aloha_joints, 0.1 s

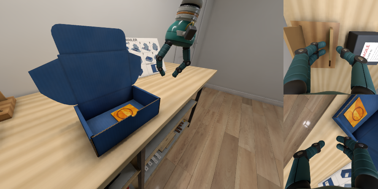R joints 93 45 -78 77 101 -79 -41, 539 -100 149, 0 17 -98, 0 98 17, 30, tips 0 -24 145, 12 22 147, -12 23 146. L joints 49 86 -46 79 93 -84 50, 435 542 105, 0 -1 -100, -71 -70 1, 27, tips 0 23 146, 12 -21 147, -12 -21 146. Torso joints 486. Base. Head 0 30. Camera 199 0 248, 87 0 -50, 0 -100 0
[0.861, 1.501, -0.796, 1.382, 1.617, -1.469, 0.868, 0.21, 0.000, 0.023, 0.146, 0.012, -0.021, 0.147, -0.012, -0.021, 0.146, 1.615, 0.788, -1.353, 1.338, 1.770, -1.371, -0.711, 0.24, 0.000, -0.024, 0.145, 0.012, 0.022, 0.147, -0.012, 0.023, 0.146, 0.486, 0.000, 0.000, 0.000, -0.002, 0.519]

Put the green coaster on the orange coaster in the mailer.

[0.846, 1.491, -0.799, 1.381, 1.608, -1.447, 0.869, 0.22, 0.000, 0.024, 0.146, 0.012, -0.022, 0.147, -0.012, -0.022, 0.146, 1.615, 0.788, -1.353, 1.338, 1.770, -1.371, -0.712, 0.24, 0.000, -0.025, 0.145, 0.012, 0.023, 0.147, -0.012, 0.024, 0.146, 0.486, 0.000, 0.000, 0.000, -0.002, 0.519]
